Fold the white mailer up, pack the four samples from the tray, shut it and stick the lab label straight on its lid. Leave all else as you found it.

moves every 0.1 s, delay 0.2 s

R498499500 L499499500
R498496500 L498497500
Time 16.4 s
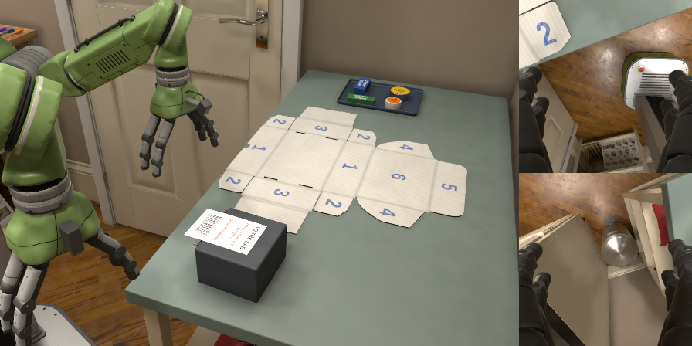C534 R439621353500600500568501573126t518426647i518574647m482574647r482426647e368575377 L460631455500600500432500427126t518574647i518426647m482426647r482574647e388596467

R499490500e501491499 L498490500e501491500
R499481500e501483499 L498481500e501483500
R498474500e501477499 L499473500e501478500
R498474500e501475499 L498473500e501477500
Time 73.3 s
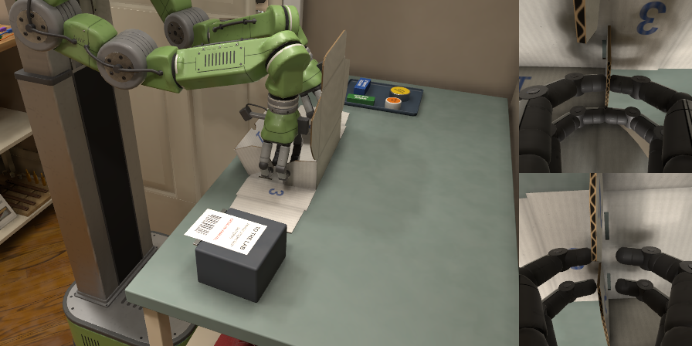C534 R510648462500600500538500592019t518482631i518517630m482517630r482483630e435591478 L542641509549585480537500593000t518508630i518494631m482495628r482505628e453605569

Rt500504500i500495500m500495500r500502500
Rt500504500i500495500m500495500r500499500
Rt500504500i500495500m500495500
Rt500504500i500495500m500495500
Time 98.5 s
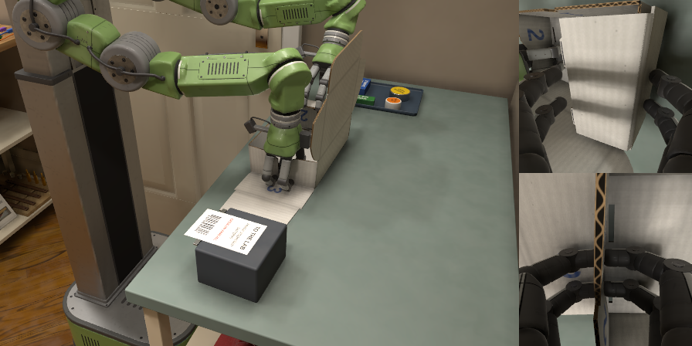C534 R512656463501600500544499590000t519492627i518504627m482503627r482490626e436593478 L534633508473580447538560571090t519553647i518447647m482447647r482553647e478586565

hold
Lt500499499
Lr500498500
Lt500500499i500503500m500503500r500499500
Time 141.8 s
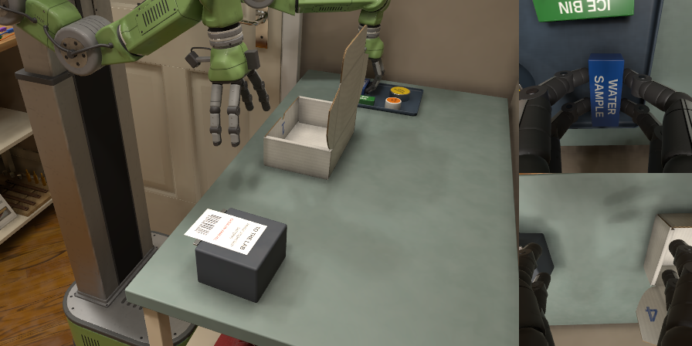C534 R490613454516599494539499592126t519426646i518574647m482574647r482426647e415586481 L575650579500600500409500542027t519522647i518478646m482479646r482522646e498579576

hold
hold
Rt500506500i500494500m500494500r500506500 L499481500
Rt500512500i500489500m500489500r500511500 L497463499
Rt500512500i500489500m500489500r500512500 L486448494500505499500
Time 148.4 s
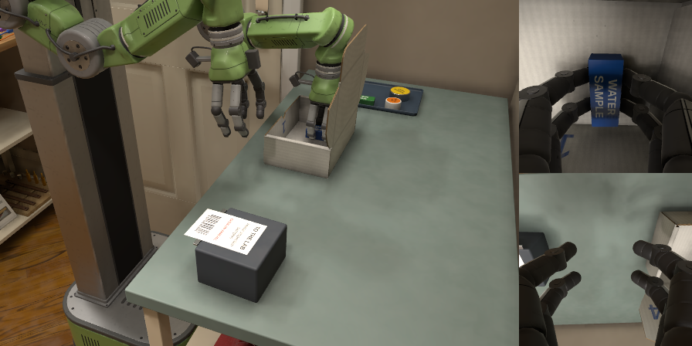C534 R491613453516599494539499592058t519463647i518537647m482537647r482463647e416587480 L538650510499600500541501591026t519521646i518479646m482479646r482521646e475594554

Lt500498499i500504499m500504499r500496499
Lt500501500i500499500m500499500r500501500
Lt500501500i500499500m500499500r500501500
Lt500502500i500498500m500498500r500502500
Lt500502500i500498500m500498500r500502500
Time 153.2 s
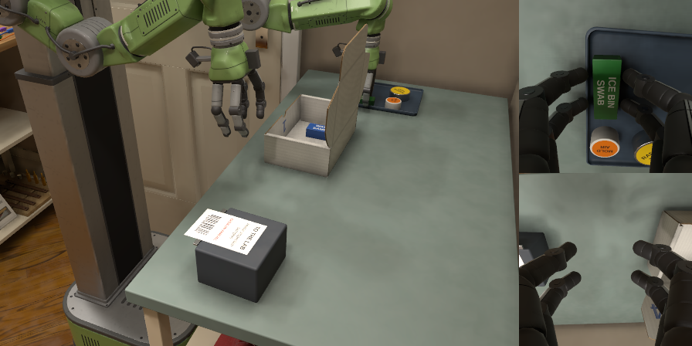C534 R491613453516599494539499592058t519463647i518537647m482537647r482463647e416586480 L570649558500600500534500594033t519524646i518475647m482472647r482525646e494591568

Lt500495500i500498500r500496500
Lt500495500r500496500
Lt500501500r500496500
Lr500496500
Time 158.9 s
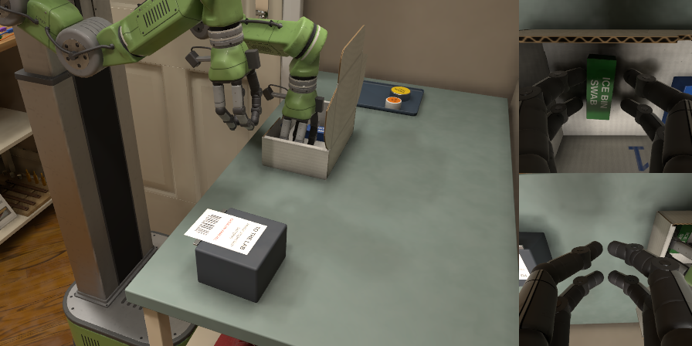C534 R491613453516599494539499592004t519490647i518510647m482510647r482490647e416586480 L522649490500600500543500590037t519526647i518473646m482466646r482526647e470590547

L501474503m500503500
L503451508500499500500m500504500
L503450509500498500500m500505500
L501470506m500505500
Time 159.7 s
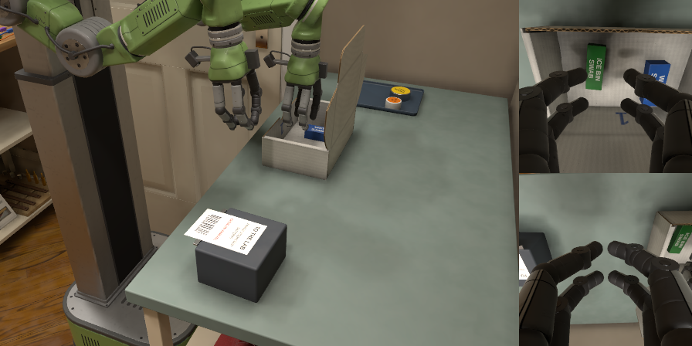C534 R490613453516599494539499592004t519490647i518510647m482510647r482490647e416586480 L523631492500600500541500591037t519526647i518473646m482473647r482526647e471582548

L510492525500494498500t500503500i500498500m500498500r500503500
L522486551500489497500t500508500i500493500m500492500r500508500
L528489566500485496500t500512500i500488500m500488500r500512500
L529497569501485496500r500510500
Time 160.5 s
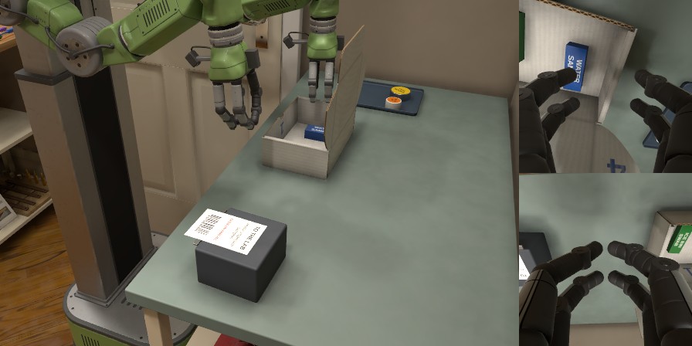C534 R491613454516599494539499592004t519490647i518510647m482510647r482490647e416586480 L539628525506600500516499599060t519538647i518462646m482462647r482538647e469584560

L540502560502481495500
L550503552501480495500
L560503539501478494500
L567503529502476493500
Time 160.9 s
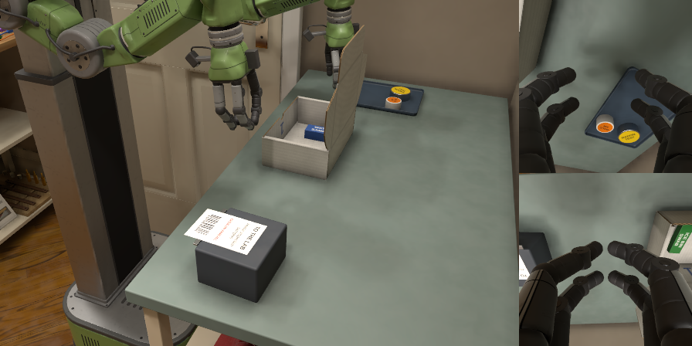C534 R490613453516598494539499592004t519490647i518510647m482510647r482490647e416587480 L555630550511599504491497600061t519538647i518461646m482462646r482538647e474586566

L570503522502476493500
L569503520501477493500
L557505517501481493500
L542506512501486494500
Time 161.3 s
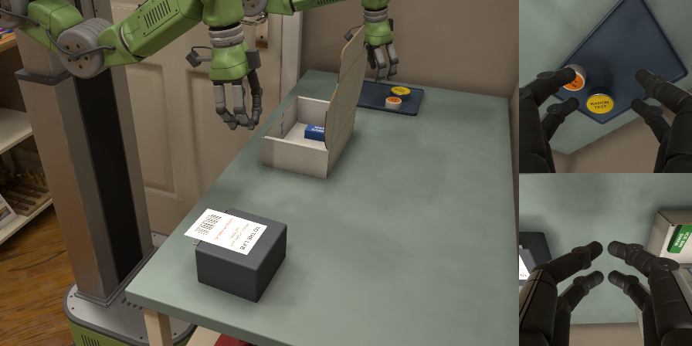C534 R491613453516599494539499592004t519490647i518510647m482510647r482490647e416587480 L583632561515598509459498591061t519538647i518461646m482462646r482538647e494582567

L522504507501492496500
hold
hold
hold
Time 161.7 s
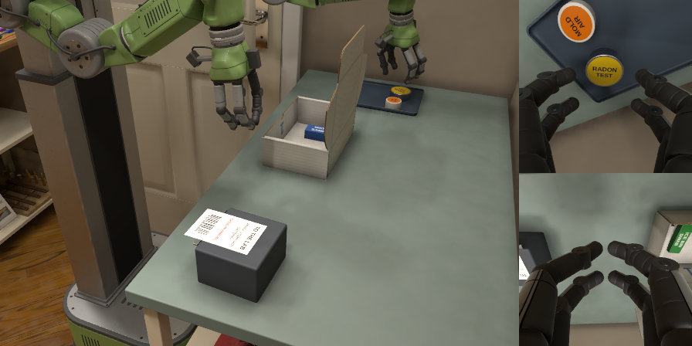C534 R491613454516599494539500592004t519490647i518510647m482510647r482490647e416587480 L598634566518597513444499583061t519538647i518461646m482462646r482538647e509574567

L500499499500500499500
hold
L500502500e502494500
L501507500
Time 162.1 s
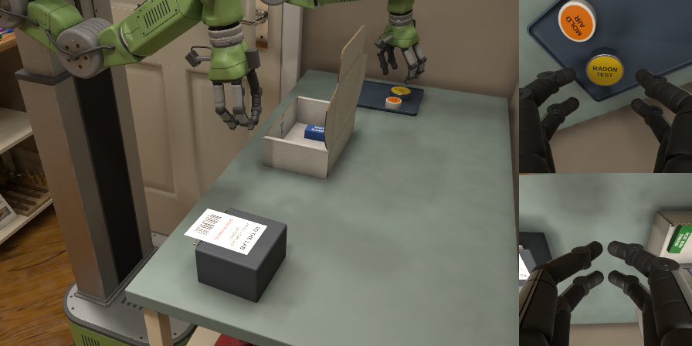C534 R491613454516599494539499592004t519490647i518510647m482510647r482490647e416587480 L598634566520597513444500583061t519538647i518461646m482462646r482538647e509575567

L502513501500499500500
L502520502
L502521503
L501522502
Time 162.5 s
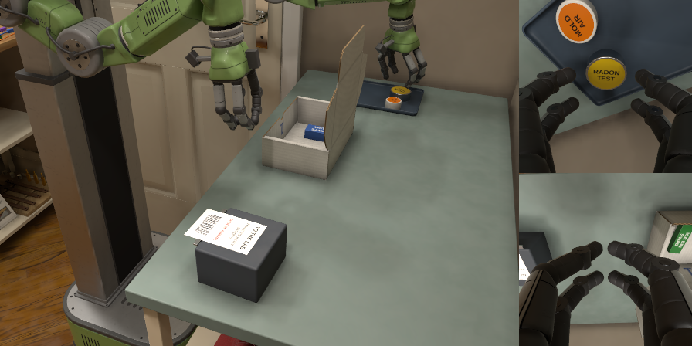C534 R491613453516599494539500592004t519490647i518510647m482510647r482490647e416586480 L599638566519597513443500582061t519538647i518461646m482462646r482538647e510573567

L501520502
L500517501500499499500
L500510501
L499504500
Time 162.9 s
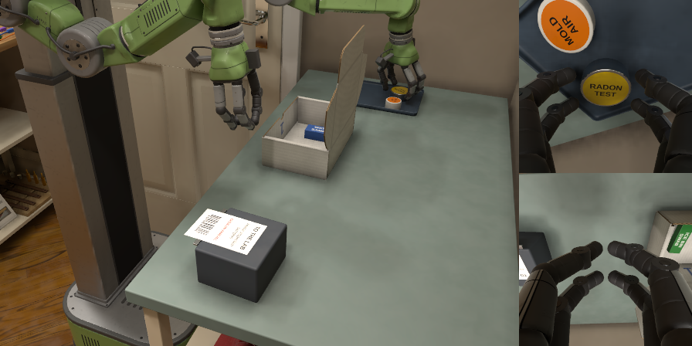C534 R491613454516599494539500592004t519490647i518510647m482510647r482490647e416586480 L600647567519597513443500582061t519538647i518461646m482462646r482538647e512575567

hold
Lt500501500
hold
Lt500495500i500505501m500505500r500495500
hold
Li500505500m500505500r500495500
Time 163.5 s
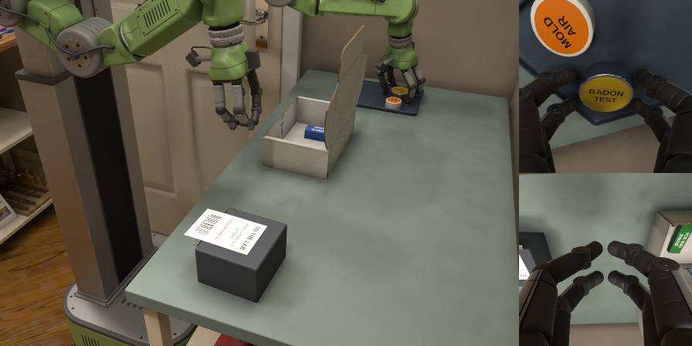C534 R491613454516599494539499592004t519490647i518510647m482510647r482490647e416586480 L600649567520597514442500581061t519538647i518461646m482462646r482538647e512576567

Lt500495500i500505500m500505500r500495500
Lt500494500i500505500m500505500r500495500
Li500505500m500505500r500495500
Lt500494500i500505500m500505500r500495500
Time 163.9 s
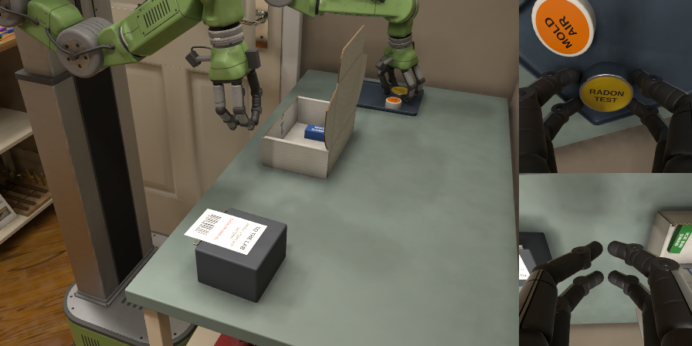C534 R491613453516599494539499592004t519490647i518510647m482510647r482490647e416586480 L600649567520597513442501581051t519532647i518465647m482468647r482532647e512576567

Lt500500499i500505500m500500499r500495500
L499501500i500505500m500500499r500499500
Lt500495499i500505499m500506499r500494499
Lt500490498i500510498m500513498r500489497
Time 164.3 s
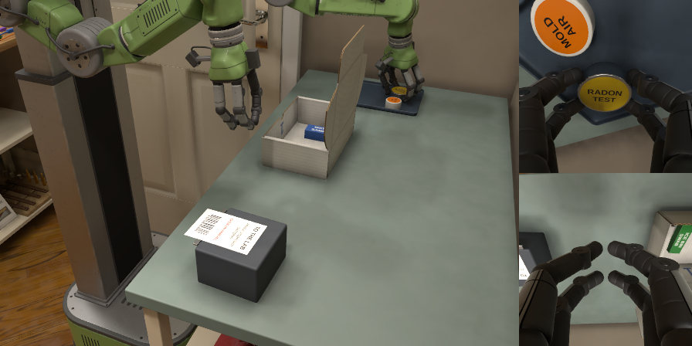C534 R491613454516599494539499592004t519490647i518510647m482510647r482490647e416586480 L600649567520597514442500581045t519530647i518469647m482469647r482529647e512576567

Lt500487497i500515496m500517496r500483495
Lm500517496
Li500515496
Lr500485496
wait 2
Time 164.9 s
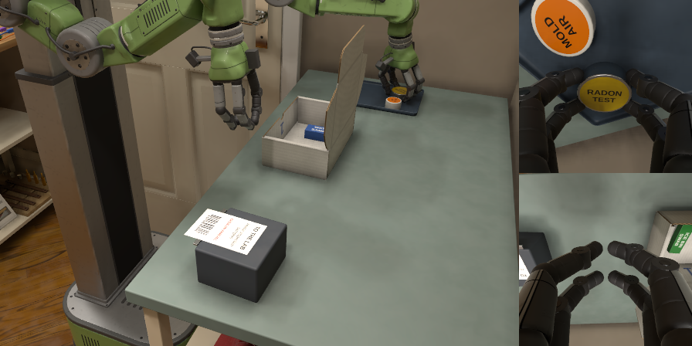C534 R491613453516599494539499592004t519490647i518510647m482510647r482490647e416586480 L600649567520597513442501581042t519528646i518470646m482470646r482527646e512576567

L497483499
L493466497500501500500
L482450492500503498500
L466448487500505497500e463511497
L450457482500507496500e449525496
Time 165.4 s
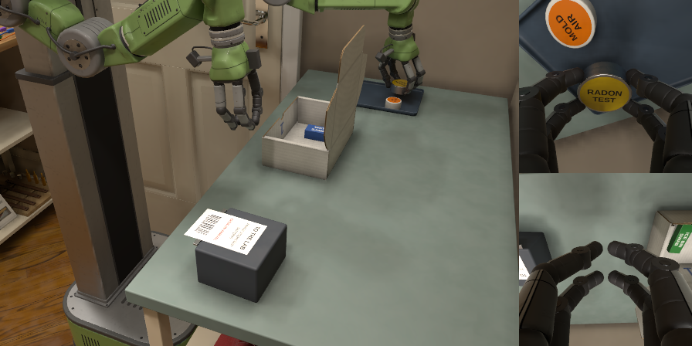C534 R491613454516599494539500592004t519490647i518510647m482510647r482490647e416586480 L599641566520597513443501582042t519528646i518470646m482470646r482527646e510575567

L438470479500510495500e440530497
L433481477500511494500e434528499
L433481476500511494500e435521501
L433482476500511495500
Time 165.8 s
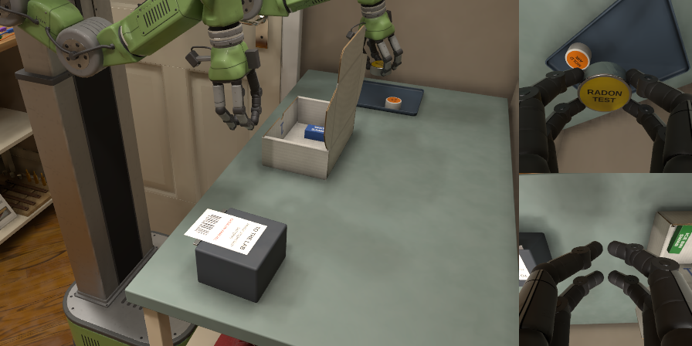C534 R490613453516599494539499592004t519490647i518510647m482510647r482490647e416586481 L578626559529595510453505588042t519528646i518470646m482470646r482527646e490584567

L433482476500511497500
L433482475500511498500
L437484471500512500500
L451491458500514502500
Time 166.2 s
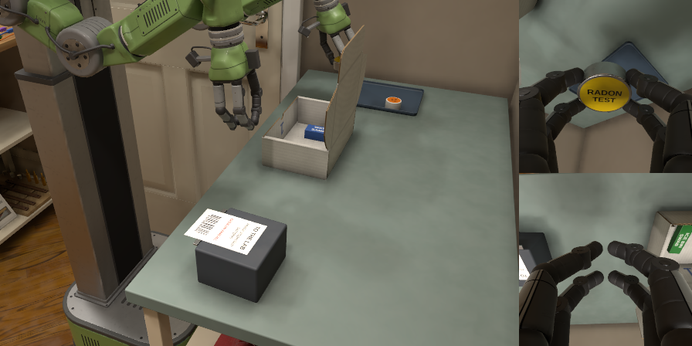C534 R491613453516599494539499592004t519490647i518510647m482510647r482490647e416586480 L551619550537593505468508594042t519528646i518470646m482470646r482527646e464591569

L469500445500515504500
L487508435501515506500
L499513431502515507500
L504515429502515506500
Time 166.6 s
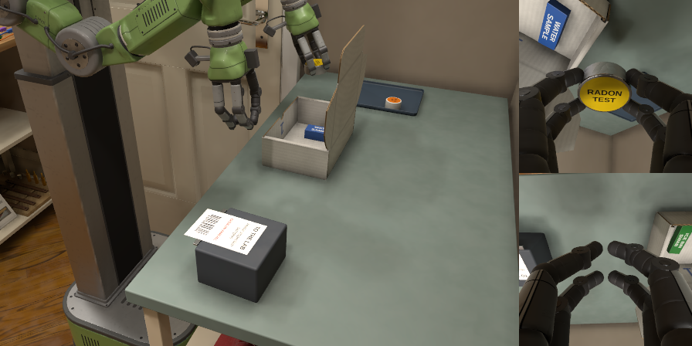C534 R490613454516599494539499592004t519490647i518510647m482510647r482490647e416586480 L533617532535594498486507599042t519528646i518470646m482470646r482527646e451590571

Re500499500 L505517429502515506500e532497463
L504523434502514505500
L503532443502512503500
L503548462501508501500
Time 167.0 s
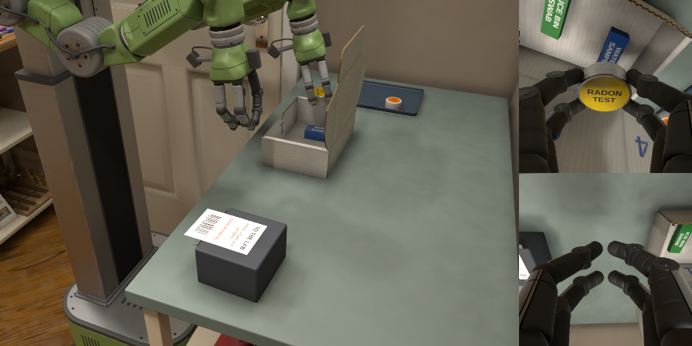C534 R491613453516599494539499592004t519490647i518510647m482510647r482490647e416586480 L534624504526597497506502600042t519528646i518470646m482470646r482527646e463588559

L504558482500505500500
L504547496499502500500
L503526500
L501515501
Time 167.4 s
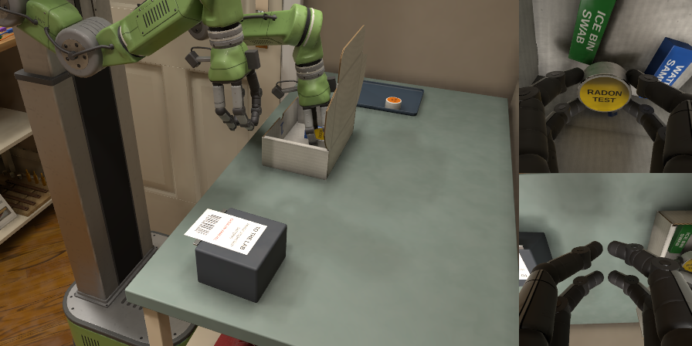C534 R490613453516599494539499592004t519490647i518510647m482510647r482490647e416586481 L535644491523597497516499599042t519528646i518470646m482470646r482527646e469591549

L500513501
L499512502
L499511502
hold
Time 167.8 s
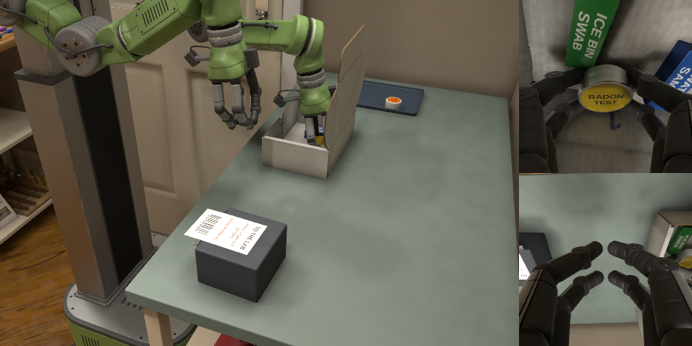C534 R490613454516598494539499592004t519490647i518510647m482510647r482490647e416586480 L536647490523597495516501599042t519528646i518471644m482471646r482529647e469593549

hold
L500500500500500500500
hold
hold
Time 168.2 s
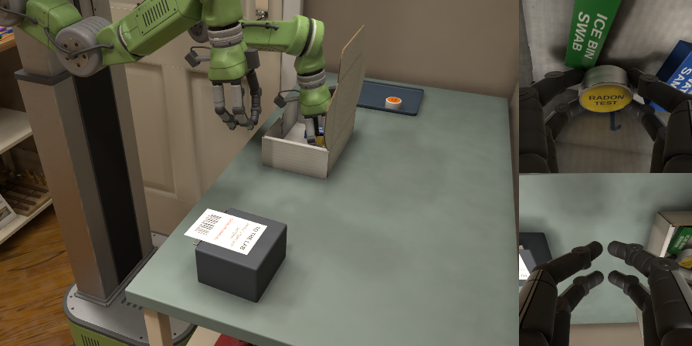C534 R490613453516598494539499592004t519490647i518510647m482510647r482490647e416586480 L536647490523597494516502599042t519529646i518471644m482472646r482529647e469593549

hold
hold
L499499500500500500500
hold
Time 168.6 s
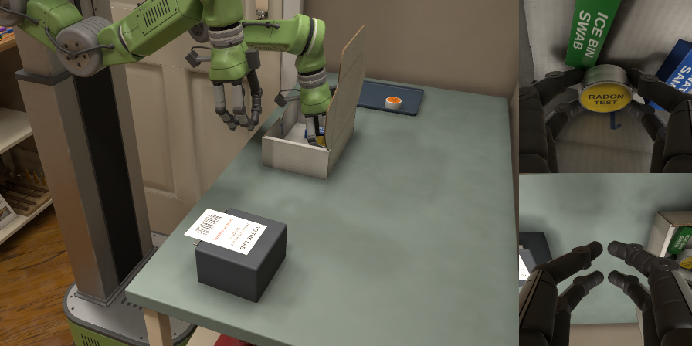C534 R491613453516599494539499592004t519490647i518510647m482510647r482490647e416586480 L536647490523597494516502599042t519528646i518471645m482471646r482529647e469593549

hold
hold
L499499501
hold
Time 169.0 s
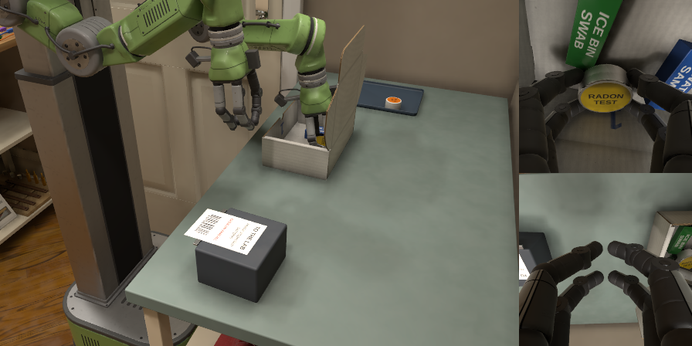C534 R491613453516599494539499592004t519490647i518510647m482510647r482490647e416586480 L536646490522597494516502599042t519528646i518470645m482471646r482529647e469593549

hold
hold
Lt499490498i500513498m500513497r500486497
Lt500496499i500506499m500505499r500494499
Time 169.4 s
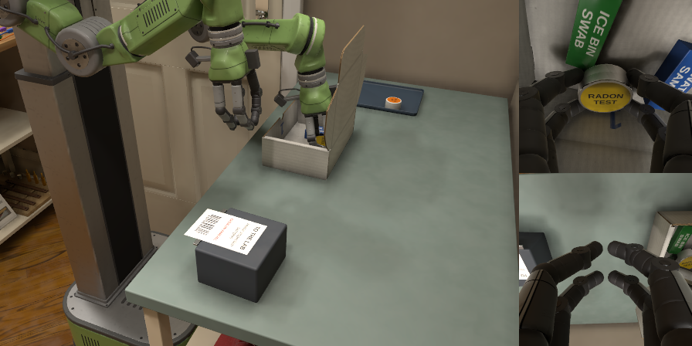C534 R491613453516599494539499592004t519490647i518510647m482510647r482490647e416586480 L536646490523597494516502599042t519528646i518470645m482471646r482529647e469593549

Lt500501500i500499500m500499500r500501500
Lt500501500r500501500
Lt500502500i500498500m500498500r500502500
Lt500502500i500498500m500498500r500502500
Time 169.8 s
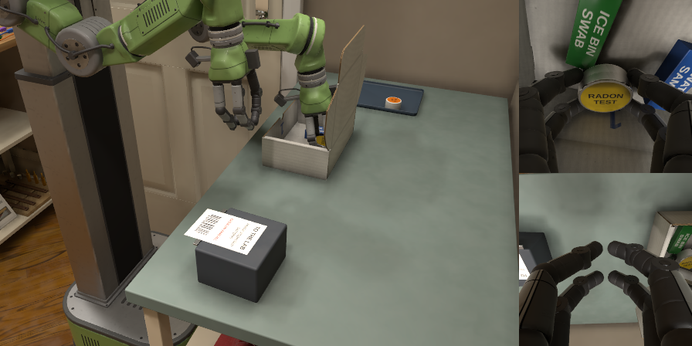C534 R491613453516599494539499592004t519490647i518510647m482510647r482490647e416586480 L536646490523597494516502599044t519530646i518469646m482470646r482530647e469593549

Lt500505500i500496500m500495500r500505500
Lt499507500i500493500m500492500r500508499
Lt499505500m500492500
Li500498501m500493500r500503500
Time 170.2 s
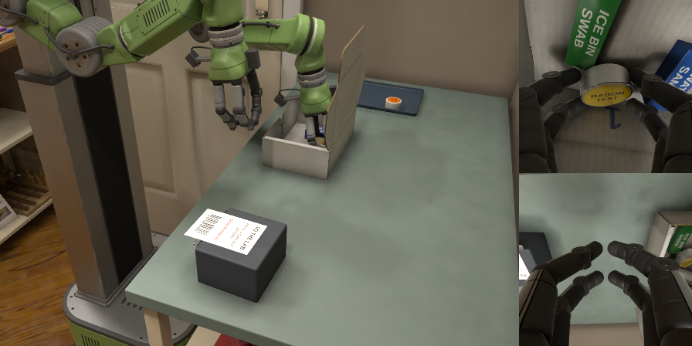C534 R491613453516599494539499592004t519490647i518510647m482510647r482490647e416586480 L536646490523597494516502599051t519533646i518466646m482467646r482534647e469593549

L499500500t500501500i500500501m500495500
L499504501501500500500m500496500r500499500
L499507503502500499500
L499502503m500499500
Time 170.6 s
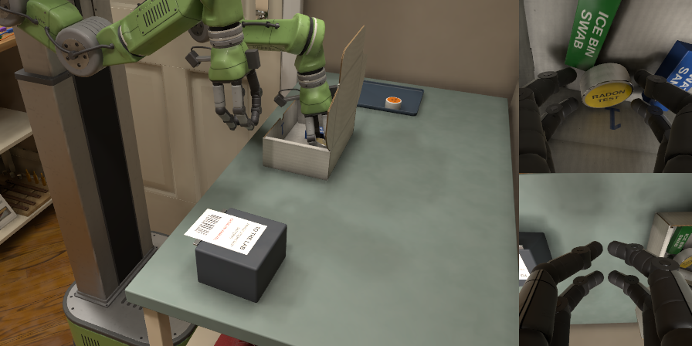C534 R491613453516599494539499592004t519490647i518510647m482510647r482490647e416586480 L536647490523597494516502599059t518537646i518462647m482461646r482538647e469593549

L498492502m500501500
L497468504m500503500
L495447511500501500500
L498445530500505501500m500503500
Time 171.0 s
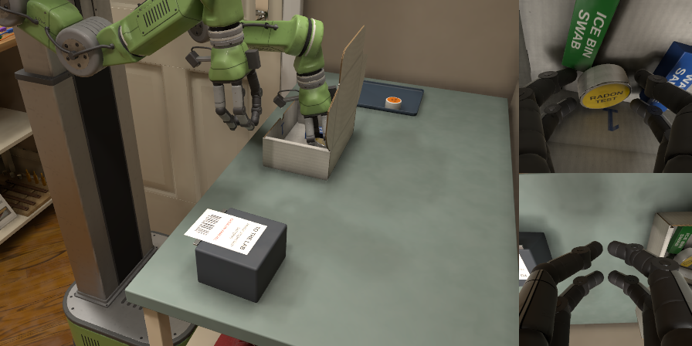C534 R491613453516599494539499592004t519490647i518510647m482510647r482490647e416586480 L536646490523597496516500599059t519537646i518462647m482459646r482537647e469593549

L501459551501508502500
L505476567502511503500
L508488572502512503500
L511494574502513503500
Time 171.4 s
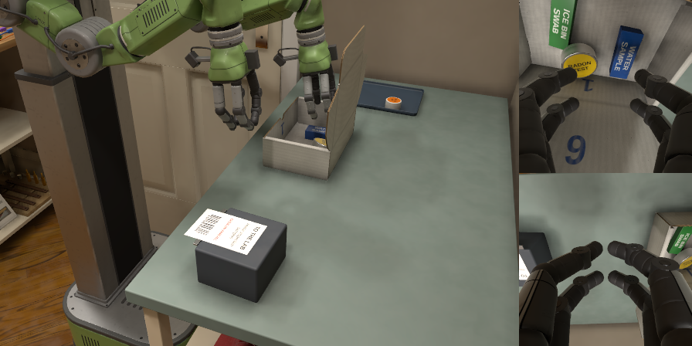C534 R490613453516599494539499592004t519490647i518510647m482510647r482490647e416586481 L536627504522597494524500597059t519538646i518462647m482462646r482537647e467588555

L514496573502513503500
L527499564502514503500
L543504552502514503500
L559508538502514502500
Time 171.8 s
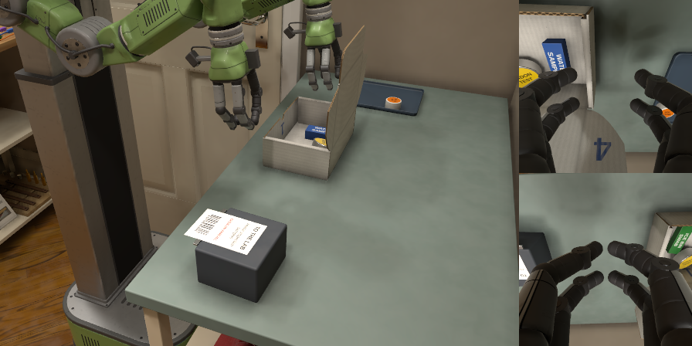C534 R491613454516599494539499592004t519490647i518510647m482510647r482490647e416586480 L542624534517598492542500591059t519538646i518462647m482462646r482537646e464589566

L568511526502513502500
L571512520502513501500
L570511518502513501500
L560510516501511500500
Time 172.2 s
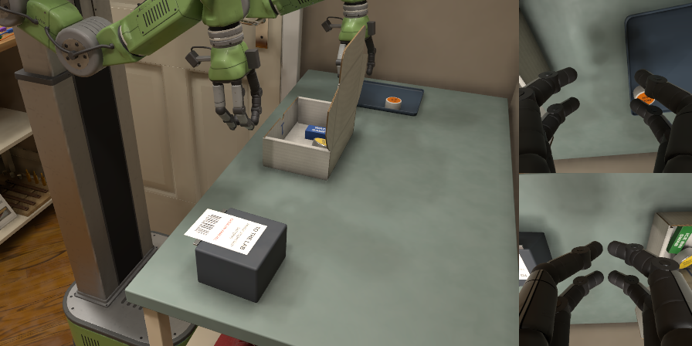C534 R491613453516599494539499592004t519490647i518510647m482510647r482490647e416586480 L567628547511599491559501581059t519538646i518462647m482462646r482537646e483586567

L548510512501509500500
Re501499500 L527507507501505499500e527491501
hold
L500499500
